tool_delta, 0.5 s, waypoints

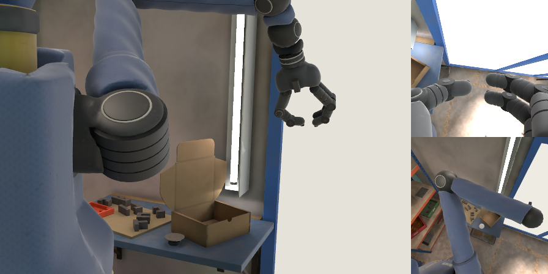R 280 156 1192, 37 87 34, 91 -25 -34, 20, tips 0 -24 159, 15 19 160, -15 19 160. Base. Camera 516, 1 17 99, 100 -3 0

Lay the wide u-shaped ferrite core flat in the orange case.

R500500500500500500497t500502500i500501500m500501500 B488513541
